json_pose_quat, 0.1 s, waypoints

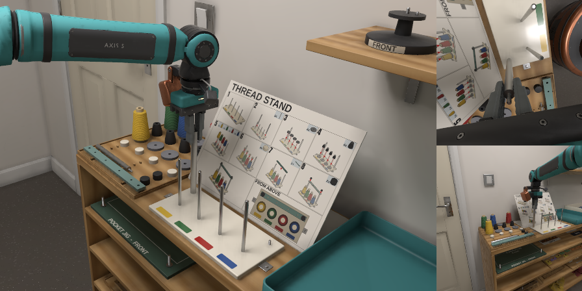R 584 -308 178, 0 0 -100, -94 33 0, 15. Camera -221 -841 648, 77 44 -46, 52 -86 4
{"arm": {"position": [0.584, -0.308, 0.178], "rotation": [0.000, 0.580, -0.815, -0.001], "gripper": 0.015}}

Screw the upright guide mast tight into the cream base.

{"arm": {"position": [0.584, -0.308, 0.177], "rotation": [0.000, 0.422, -0.906, -0.002], "gripper": 0.008}}
